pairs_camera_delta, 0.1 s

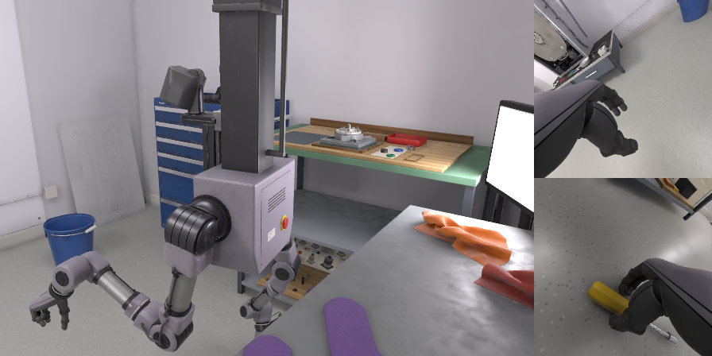R 0 758 1741, -4 89 46, 14 46 -87, 45, tips 15 16 124, 23 75 125, 5 76 125, -11 40 66, -27 38 60. L -634 433 1261, -2 96 29, 95 11 -30, 54, tips 15 -12 125, 24 -82 125, 5 -81 125, -11 -40 66, -27 -38 59. Base. Camera 1243, 1 -96 -29

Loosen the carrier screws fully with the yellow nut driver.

R: position x=+0 y=+3 z=+3 rotation rx=+0.9 ry=-0.1 rz=+0.3 grip=-9 thumb thumb_x=+0 thumb_y=+5 thumb_z=+0 index index_x=+0 index_y=-4 index_z=+0 middle middle_x=+0 middle_y=-4 middle_z=+0 ring ring_x=+0 ring_y=+0 ring_z=+0 little little_x=+0 little_y=+0 little_z=+0 | L: position x=+0 y=+0 z=+0 grip=-1 thumb thumb_x=+0 thumb_y=+0 thumb_z=+0 index index_x=+0 index_y=+0 index_z=+0 ring ring_x=+0 ring_y=+0 ring_z=+0 little little_x=+0 little_y=+0 little_z=+0 | base forward=+0 left=+0 turn_left=+0.0
